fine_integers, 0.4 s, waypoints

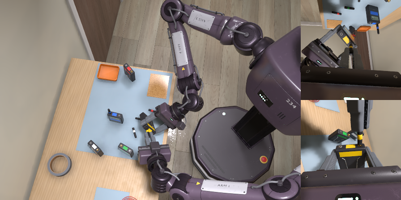R 496 -234 172, 83 -21 -52, 31 -60 74, 64. L 525 -194 222, -33 -79 -52, 86 -47 18, 8. Camera 686 40 1302, -22 -30 -93, -81 58 0
49599,-23439,17178,21357,8929,10443,6437,52536,-19439,22213,20284,10688,-9960,796

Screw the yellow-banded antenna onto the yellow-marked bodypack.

49668,-23546,17176,21377,8839,10413,5470,52595,-19408,22211,20567,9763,-9488,1996
